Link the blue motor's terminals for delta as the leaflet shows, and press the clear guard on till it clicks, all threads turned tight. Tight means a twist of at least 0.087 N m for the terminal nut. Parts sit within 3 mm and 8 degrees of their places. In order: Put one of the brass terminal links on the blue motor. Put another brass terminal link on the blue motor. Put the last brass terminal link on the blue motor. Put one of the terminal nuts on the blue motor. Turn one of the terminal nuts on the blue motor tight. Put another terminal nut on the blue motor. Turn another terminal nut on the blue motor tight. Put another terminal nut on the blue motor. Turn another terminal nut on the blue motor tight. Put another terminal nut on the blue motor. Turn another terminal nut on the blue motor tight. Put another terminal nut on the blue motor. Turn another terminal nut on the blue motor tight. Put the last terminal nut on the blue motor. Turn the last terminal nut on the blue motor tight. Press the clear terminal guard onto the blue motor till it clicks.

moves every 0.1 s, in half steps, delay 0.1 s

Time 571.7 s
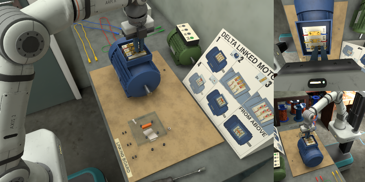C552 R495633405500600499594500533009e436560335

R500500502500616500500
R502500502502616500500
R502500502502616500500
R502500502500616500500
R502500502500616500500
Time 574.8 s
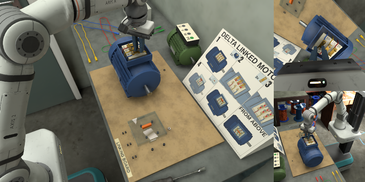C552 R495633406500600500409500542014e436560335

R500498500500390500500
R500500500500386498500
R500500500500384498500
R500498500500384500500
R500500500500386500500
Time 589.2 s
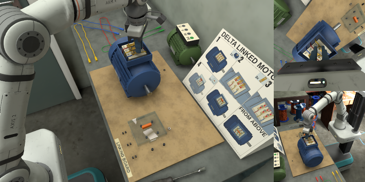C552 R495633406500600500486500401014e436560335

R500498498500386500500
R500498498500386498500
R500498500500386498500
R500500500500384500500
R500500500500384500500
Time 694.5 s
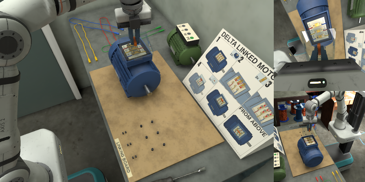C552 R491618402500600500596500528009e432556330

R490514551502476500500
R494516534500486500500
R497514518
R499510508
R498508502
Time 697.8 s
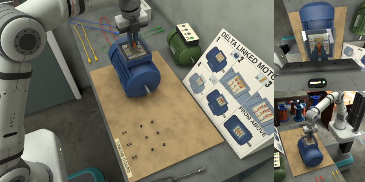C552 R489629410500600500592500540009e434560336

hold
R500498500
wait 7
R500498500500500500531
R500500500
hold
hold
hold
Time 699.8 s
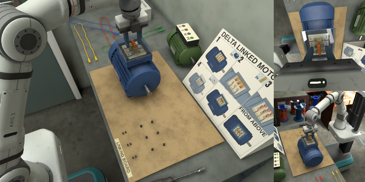C552 R490629410500600500592500540040e434560337

R496446496
R491432491
R482426479
R471424462
R463432453
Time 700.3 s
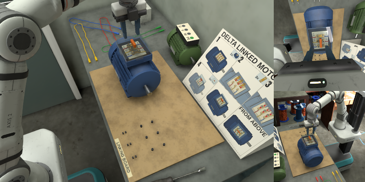C552 R487613407500600500592500539040e430556331

R461448453
R469464464
R478476473
R487486485
hold
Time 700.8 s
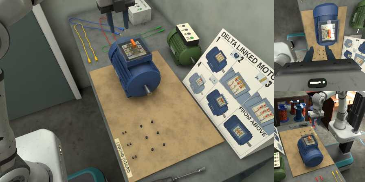C552 R479602397500600500592500539040e423550323

hold
hold
hold
hold
hold
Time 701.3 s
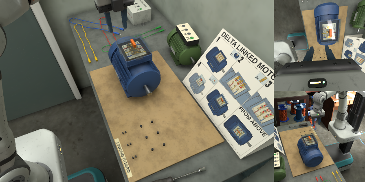C552 R478601397500600500592500539040e423550322

hold
hold
hold
hold
hold
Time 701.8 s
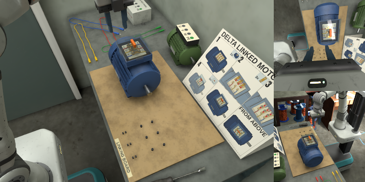C552 R478601397500600500592500539040e423550322

done
